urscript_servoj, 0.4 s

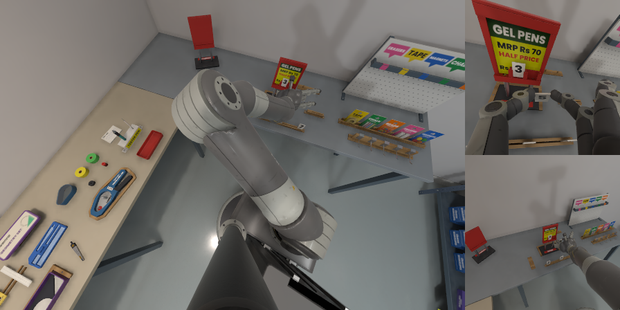R joints -85 51 -61 130 16 -28 131, 644 206 192, 88 -2 -48, 8 -98 20, 28, tips 0 -26 176, 30 110 169, 0 25 178, -30 108 170. Torso joints 823. Base. Camera -12 185 816, 31 18 -93, 50 -87 0
servoj([-1.4876, 0.8934, -1.0711, 2.2627, 0.2730, -0.4954, 2.2917])
rq_move(208)
set_thumb([0.000, -0.026, 0.176])
set_index([0.030, 0.110, 0.169])
set_middle([0.000, 0.025, 0.178])
set_ring([-0.030, 0.108, 0.170])
set_torso([0.823])
set_base([0.000, 0.000, 0.0000])

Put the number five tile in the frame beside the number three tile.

servoj([-1.5337, 1.0072, -1.1595, 2.1071, 0.3364, -0.3470, 2.1988])
rq_move(233)
set_thumb([0.000, -0.021, 0.175])
set_index([0.030, 0.115, 0.165])
set_middle([0.000, 0.017, 0.176])
set_ring([-0.030, 0.114, 0.165])
set_base([0.000, 0.000, 0.0002])
